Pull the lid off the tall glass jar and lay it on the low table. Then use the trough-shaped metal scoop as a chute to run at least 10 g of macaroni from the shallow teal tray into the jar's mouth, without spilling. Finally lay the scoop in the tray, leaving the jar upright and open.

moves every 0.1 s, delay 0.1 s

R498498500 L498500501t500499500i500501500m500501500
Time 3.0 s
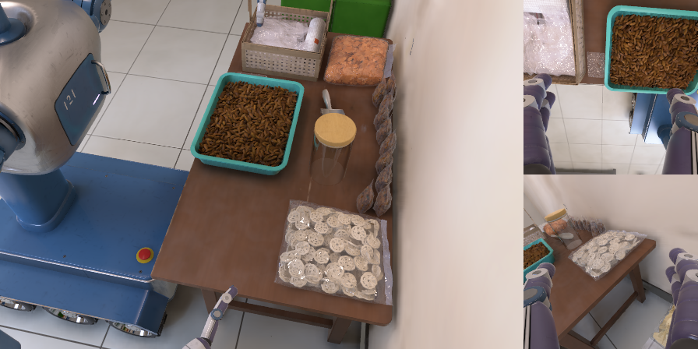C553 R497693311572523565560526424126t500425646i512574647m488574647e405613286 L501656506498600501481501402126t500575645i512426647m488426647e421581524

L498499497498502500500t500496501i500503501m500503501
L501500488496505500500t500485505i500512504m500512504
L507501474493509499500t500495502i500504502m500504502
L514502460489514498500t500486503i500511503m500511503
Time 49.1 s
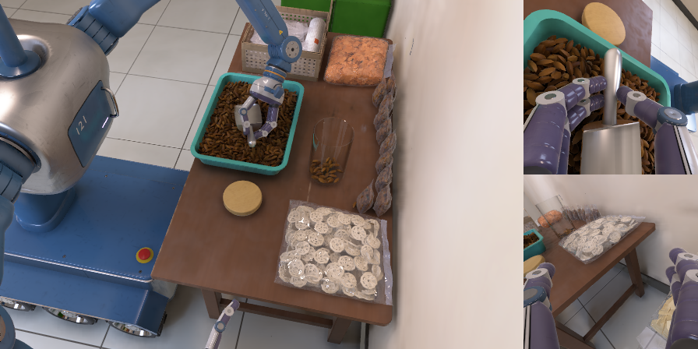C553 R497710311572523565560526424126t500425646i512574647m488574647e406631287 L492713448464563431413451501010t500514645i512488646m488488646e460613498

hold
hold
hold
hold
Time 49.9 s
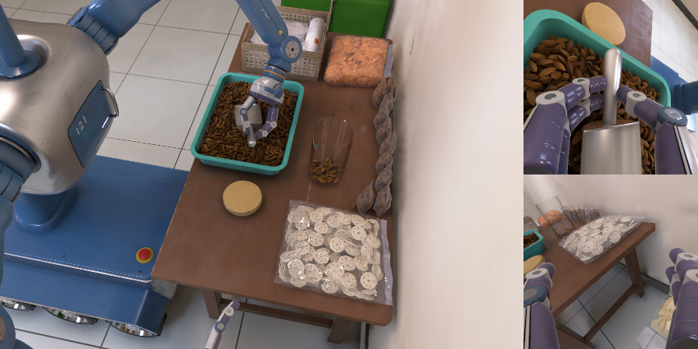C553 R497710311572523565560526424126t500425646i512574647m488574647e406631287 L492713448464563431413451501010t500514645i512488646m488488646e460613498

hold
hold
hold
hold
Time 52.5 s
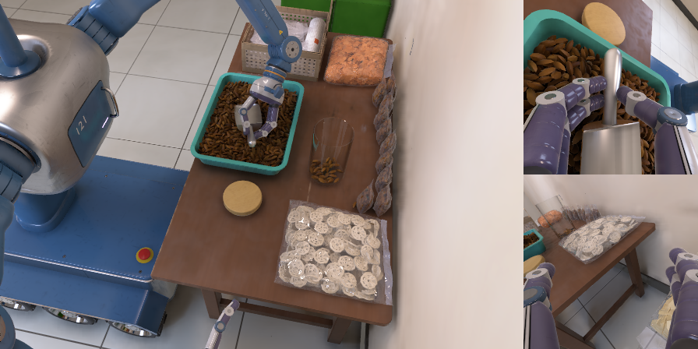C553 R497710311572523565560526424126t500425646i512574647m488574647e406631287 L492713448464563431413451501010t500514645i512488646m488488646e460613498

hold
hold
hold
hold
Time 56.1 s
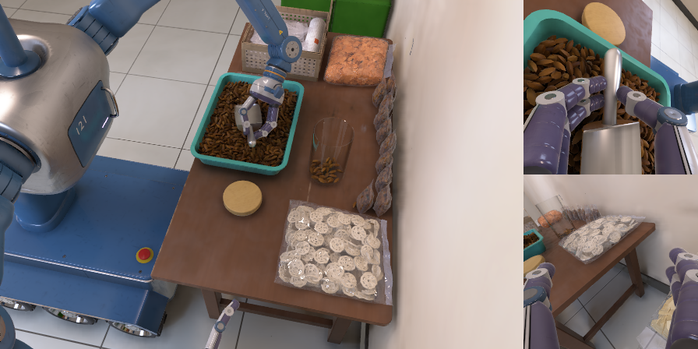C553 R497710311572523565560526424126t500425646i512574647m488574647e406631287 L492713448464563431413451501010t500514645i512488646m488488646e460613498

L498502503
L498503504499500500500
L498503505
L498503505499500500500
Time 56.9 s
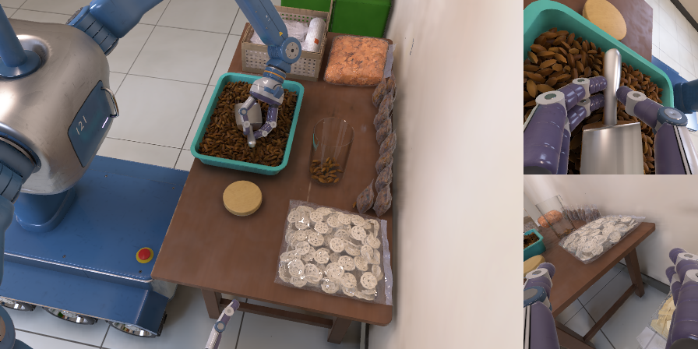C553 R497710311572523565560526424126t500425646i512574647m488574647e406631286 L492715450464562430413451502009t500514645i512488646m488488646e461615500

hold
hold
hold
hold
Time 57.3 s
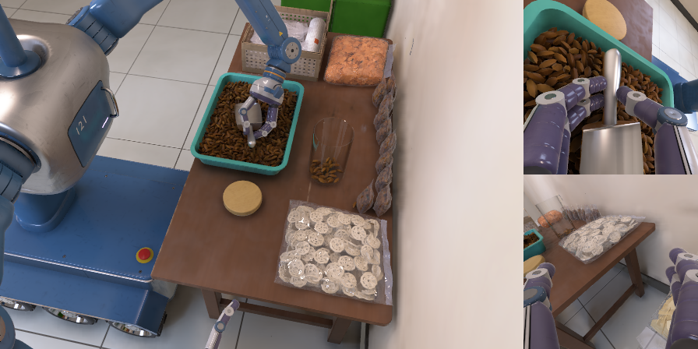C553 R497710311572523565560526424126t500425646i512574647m488574647e406631286 L492715450464562430413451502009t500514645i512488646m488488646e461615500

hold
hold
hold
hold
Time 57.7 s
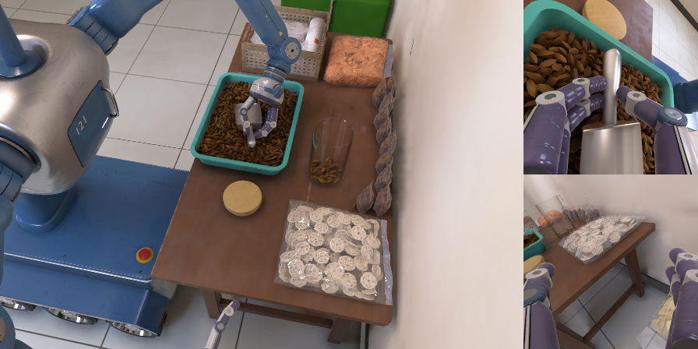C553 R497710311572523565560526424126t500425646i512574647m488574647e406631286 L492715450464562430413451502009t500514645i512488646m488488646e461615500

hold
hold
hold
hold
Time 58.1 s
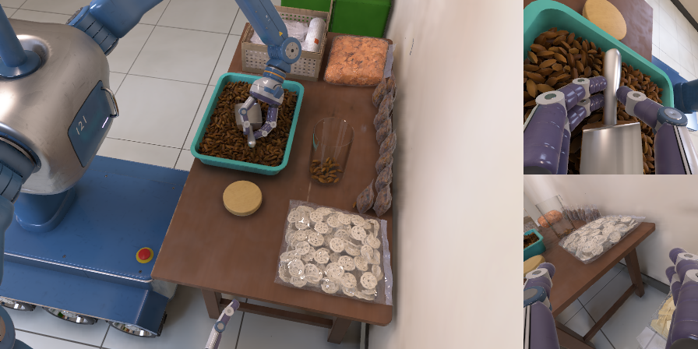C553 R497710311572523565560526424126t500425646i512574647m488574647e406631286 L492715450464562430413451502009t500514645i512488646m488488646e461615500

hold
hold
hold
hold
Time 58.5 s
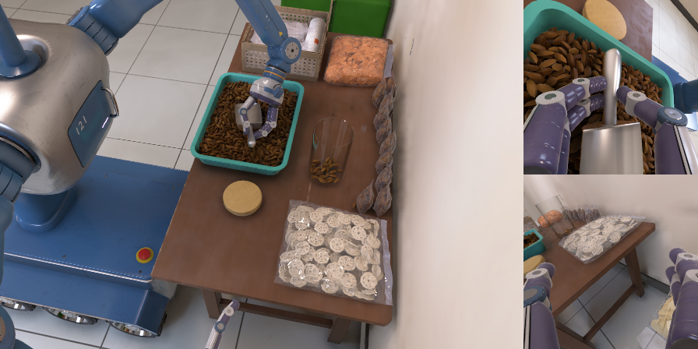C553 R497710311572523565560526424126t500425646i512574647m488574647e406631286 L492715450464562430413451502009t500514645i512488646m488488646e461615500

hold
hold
hold
hold
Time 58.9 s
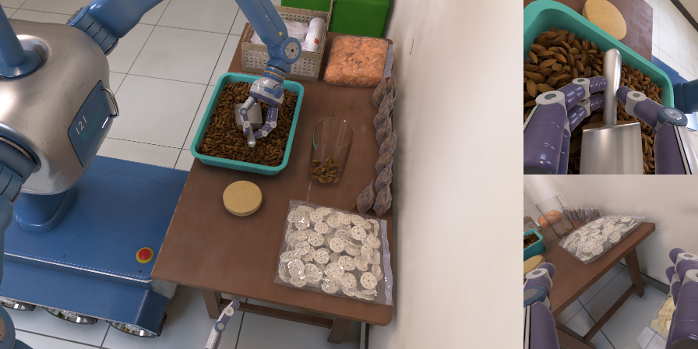C553 R497710311572523565560526424126t500425646i512574647m488574647e406631286 L492715450464562430413451502009t500514645i512488646m488488646e461615500

hold
hold
hold
hold
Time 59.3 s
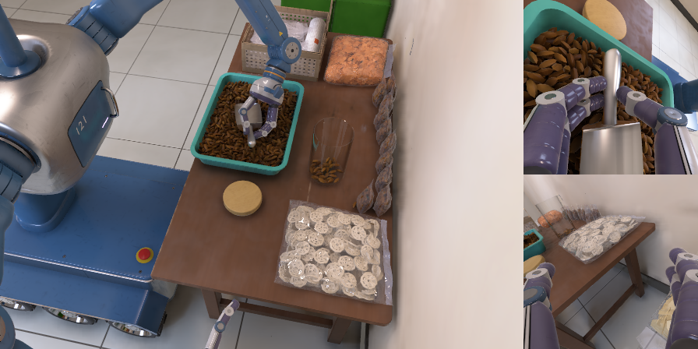C553 R497710311572523565560526424126t500425646i512574647m488574647e406631286 L492715450464562430413451502009t500514645i512488646m488488646e461615500

hold
hold
hold
hold
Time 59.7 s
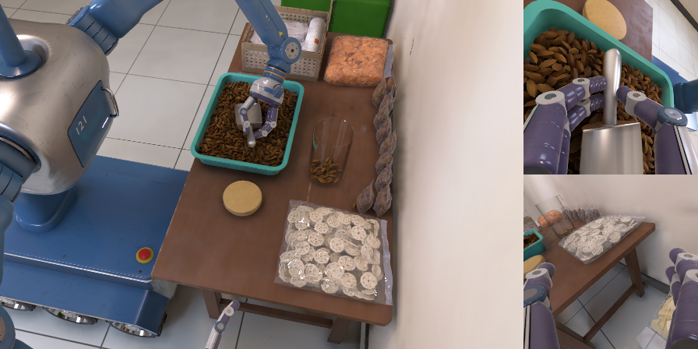C553 R497710311572523565560526424126t500425646i512574647m488574647e406631286 L492715450464562430413451502009t500514645i512488646m488488646e461615500

hold
hold
hold
hold
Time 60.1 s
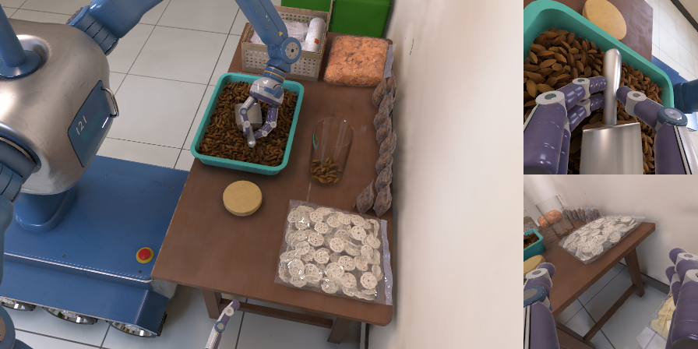C553 R497710311572523565560526424126t500425646i512574647m488574647e406631286 L492715450464562430413451502009t500514645i512488646m488488646e461615500

hold
hold
hold
hold
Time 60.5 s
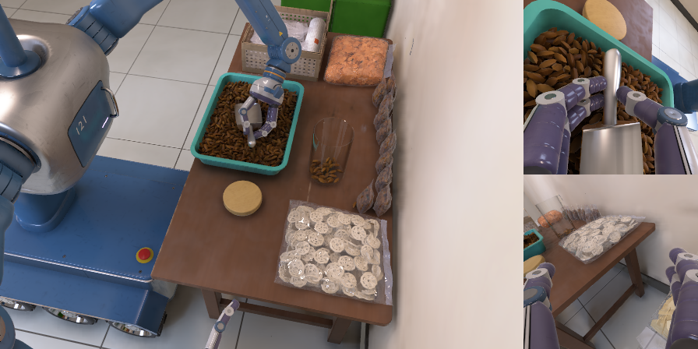C553 R497710311572523565560526424126t500425646i512574647m488574647e406631286 L492715450464562430413451502009t500514645i512488646m488488646e461615500

hold
hold
hold
hold
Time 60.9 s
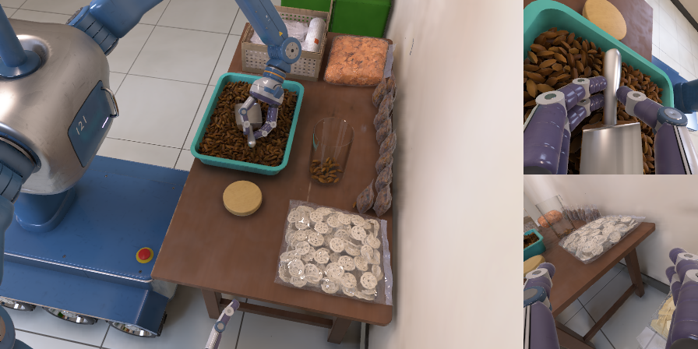C553 R497710311572523565560526424126t500425646i512574647m488574647e406631286 L492715450464562430413451502009t500514645i512488646m488488646e461615500

hold
hold
hold
hold
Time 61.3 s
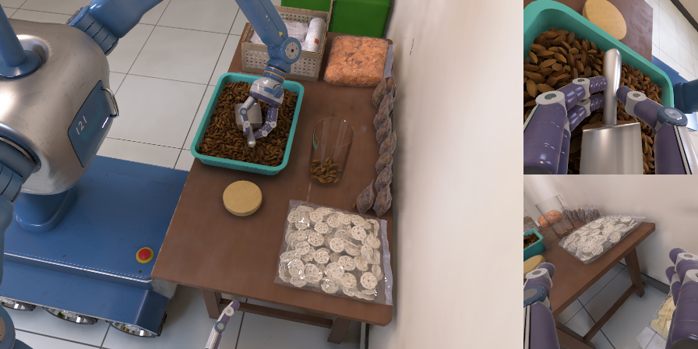C553 R497710311572523565560526424126t500425646i512574647m488574647e406631286 L492715450464562430413451502009t500514645i512488646m488488646e461615500

hold
hold
hold
hold
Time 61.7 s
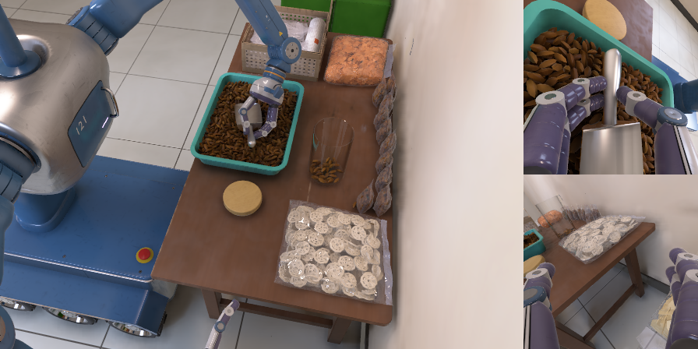C553 R497710311572523565560526424126t500425646i512574647m488574647e406631286 L492715450464562430413451502009t500514645i512488646m488488646e461615500

hold
hold
hold
hold
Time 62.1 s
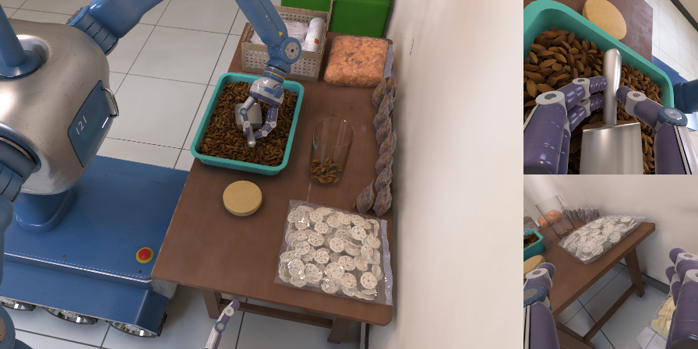C553 R497710311572523565560526424126t500425646i512574647m488574647e406631286 L492715450464562430413451502009t500514645i512488646m488488646e461615500

hold
hold
hold
hold
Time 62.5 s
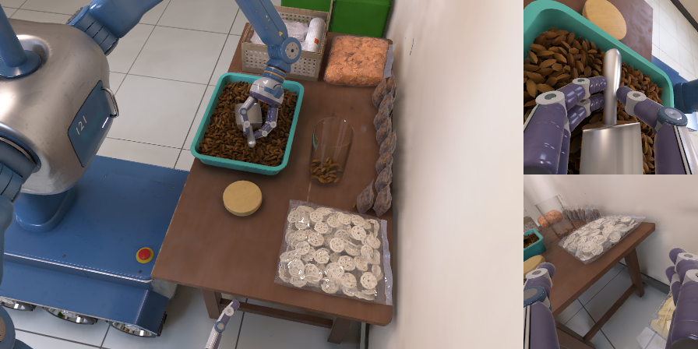C553 R497710311572523565560526424126t500425646i512574647m488574647e406631286 L492715450464562430413451502009t500514645i512488646m488488646e461615500

hold
hold
hold
hold
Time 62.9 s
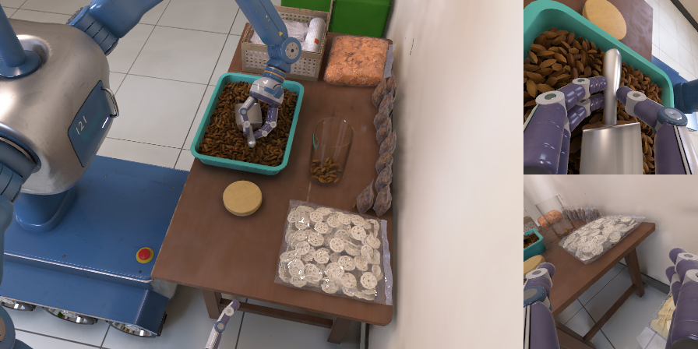C553 R497710311572523565560526424126t500425646i512574647m488574647e406631286 L492715450464562430413451502009t500514645i512488646m488488646e461615500

hold
hold
hold
hold
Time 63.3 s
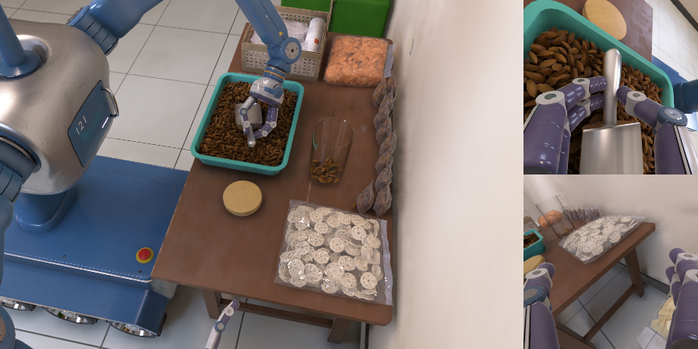C553 R497710311572523565560526424126t500425646i512574647m488574647e406631286 L492715450464562430413451502009t500514645i512488646m488488646e461615500

hold
hold
hold
hold
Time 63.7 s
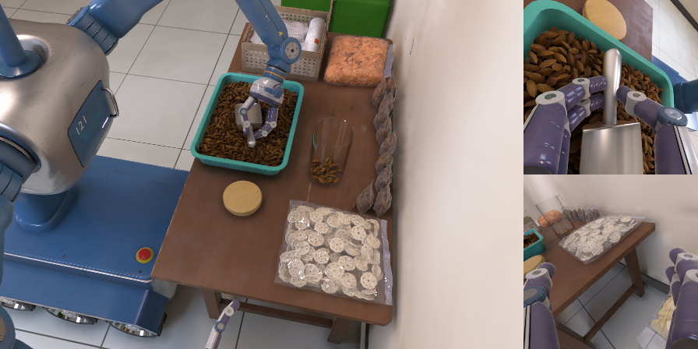C553 R497710311572523565560526424126t500425646i512574647m488574647e406631286 L492715450464562430413451502009t500514645i512488646m488488646e461615500

hold
hold
hold
hold
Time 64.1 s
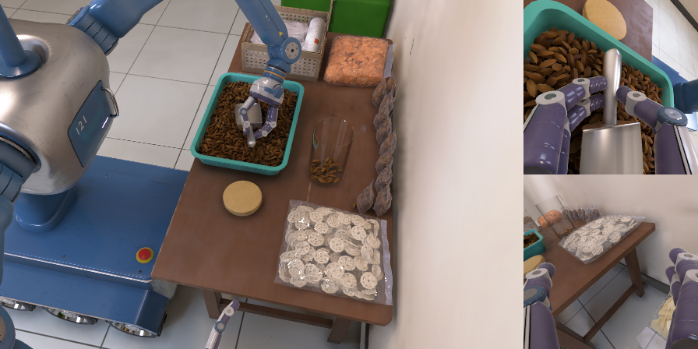C553 R497710311572523565560526424126t500425646i512574647m488574647e406631286 L492715450464562430413451502009t500514645i512488646m488488646e461615500

hold
hold
hold
hold
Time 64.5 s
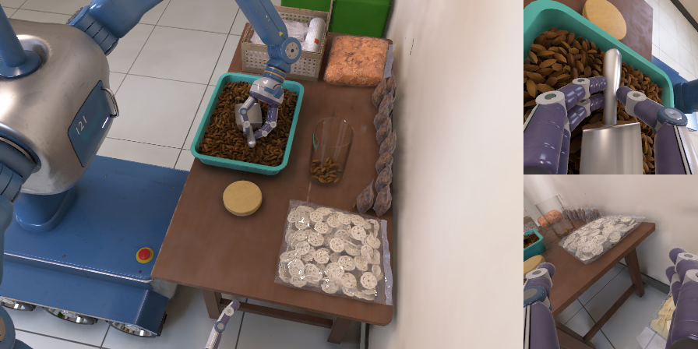C553 R497710311572523565560526424126t500425646i512574647m488574647e406631286 L492715450464562430413451502009t500514645i512488646m488488646e461615500

hold
hold
hold
hold
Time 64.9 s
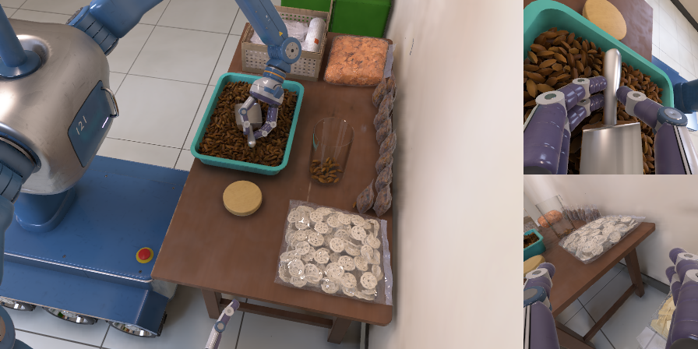C553 R497710311572523565560526424126t500425646i512574647m488574647e406631286 L492715450464562430413451502009t500514645i512488646m488488646e461615500

hold
hold
hold
hold
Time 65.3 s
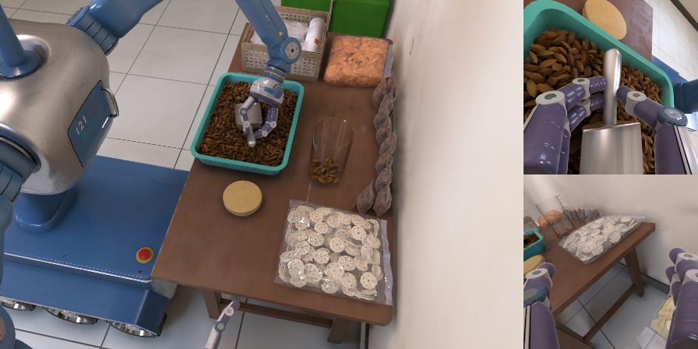C553 R497710311572523565560526424126t500425646i512574647m488574647e406631286 L492715450464562430413451502009t500514645i512488646m488488646e461615500

hold
hold
hold
hold
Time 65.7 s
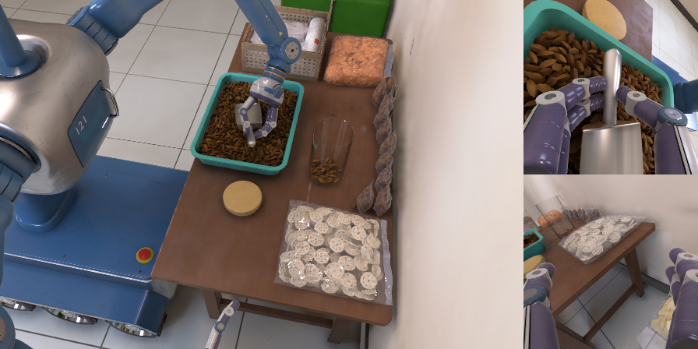C553 R497710311572523565560526424126t500425646i512574647m488574647e406631286 L492715450464562430413451502009t500514645i512488646m488488646e461615500

hold
L498499501
hold
hold
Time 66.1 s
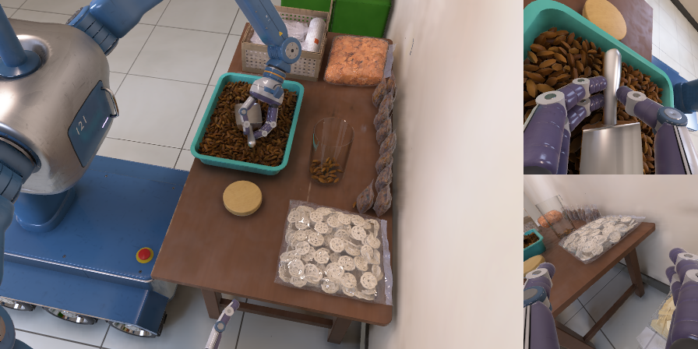C553 R497710311572523565560526424126t500425646i512574647m488574647e406631286 L492715450464562430413451502009t500514645i512488646m488488646e461615500

hold
hold
hold
hold
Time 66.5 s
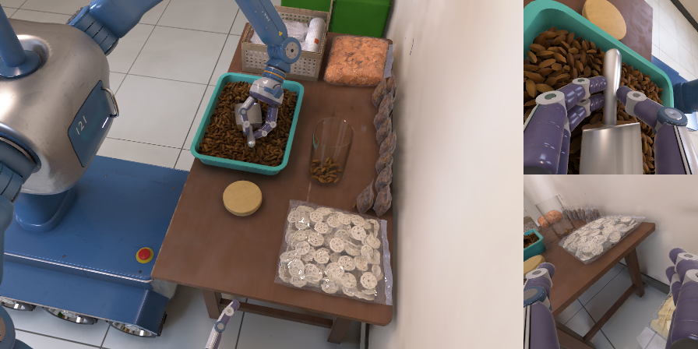C553 R497710311572523565560526424126t500425646i512574647m488574647e406631286 L492715450464562430413451502009t500514645i512488646m488488646e461615500

hold
hold
hold
hold
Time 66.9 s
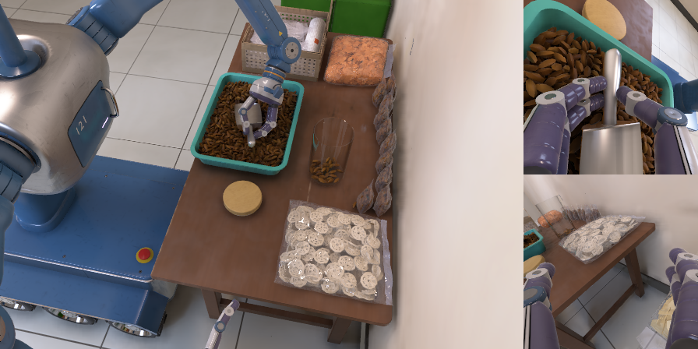C553 R497710311572523565560526424126t500425646i512574647m488574647e406631286 L492715450464562430413451502009t500514645i512488646m488488646e461615500

hold
hold
hold
hold
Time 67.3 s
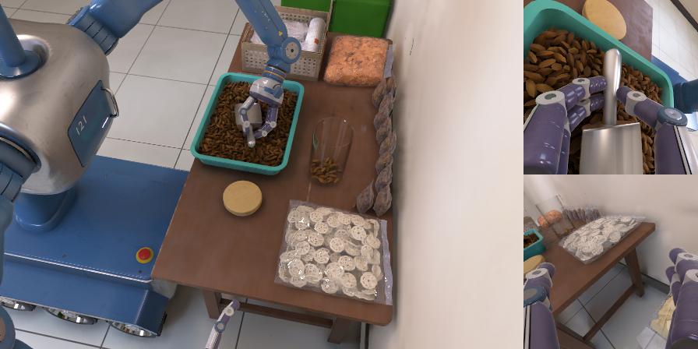C553 R497710311572523565560526424126t500425646i512574647m488574647e406631286 L492715450464562430413451502009t500514645i512488646m488488646e461615500

hold
hold
hold
hold
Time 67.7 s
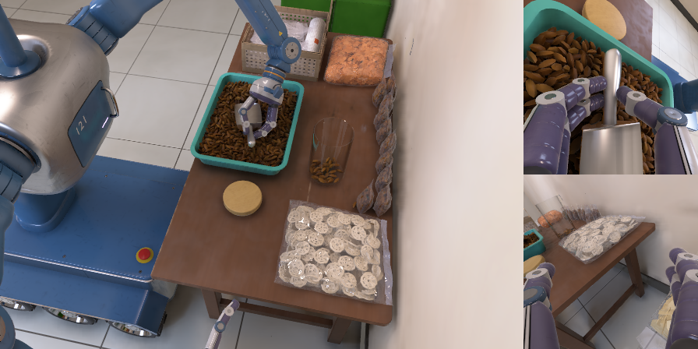C553 R497710311572523565560526424126t500425646i512574647m488574647e406631286 L492715450464562430413451502009t500514645i512488646m488488646e461615500

hold
hold
hold
hold
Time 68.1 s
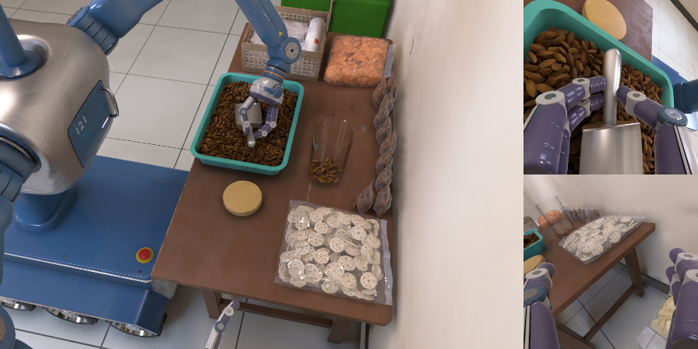C553 R497710311572523565560526424126t500425646i512574647m488574647e406631286 L492715450464562430413451502009t500514645i512488646m488488646e461615500

hold
hold
hold
hold
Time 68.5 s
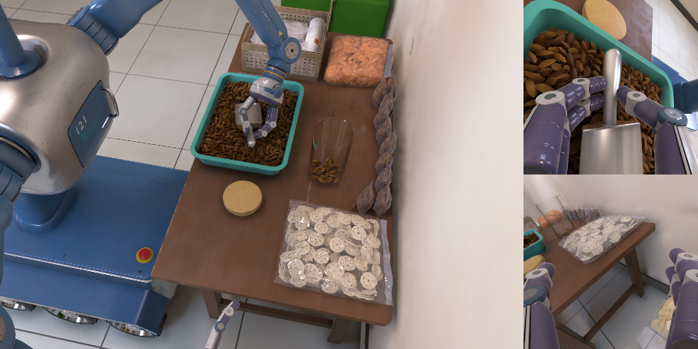C553 R497710311572523565560526424126t500425646i512574647m488574647e406631286 L492715450464562430413451502009t500514645i512488646m488488646e461615500

hold
hold
hold
hold
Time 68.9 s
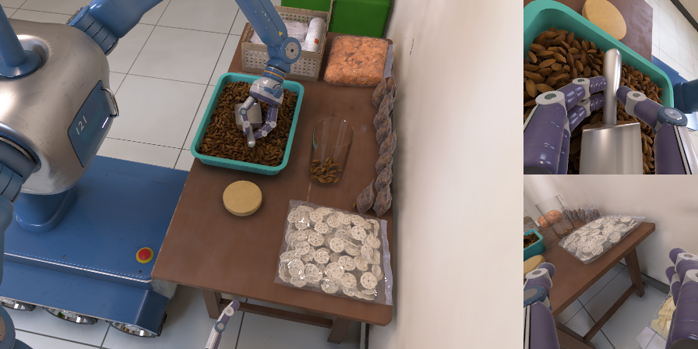C553 R497710311572523565560526424126t500425646i512574647m488574647e406631286 L492715450464562430413451502009t500514645i512488646m488488646e461615500

hold
hold
hold
hold
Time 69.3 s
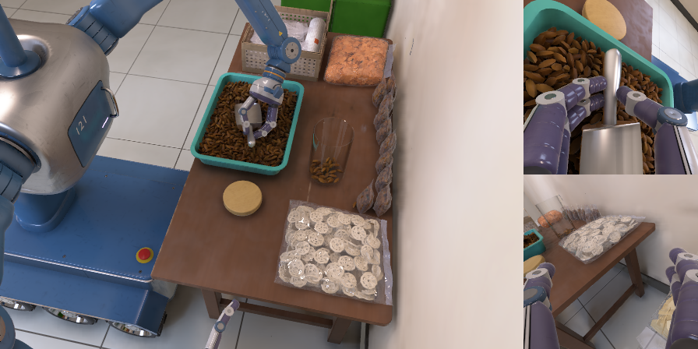C553 R497710311572523565560526424126t500425646i512574647m488574647e406631286 L492715450464562430413451502009t500514645i512488646m488488646e461615500

hold
hold
hold
hold
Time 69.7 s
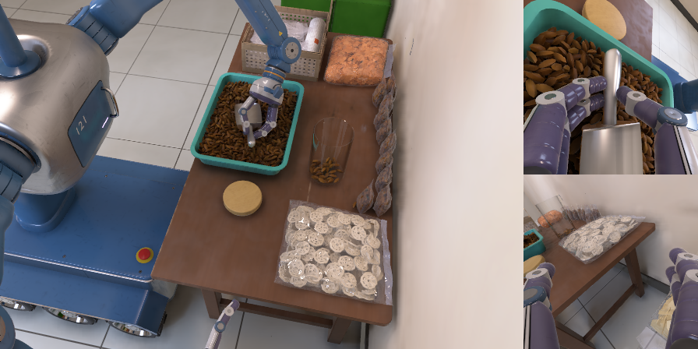C553 R497710311572523565560526424126t500425646i512574647m488574647e406631286 L492715450464562430413451502009t500514645i512488646m488488646e461615500

hold
hold
hold
hold
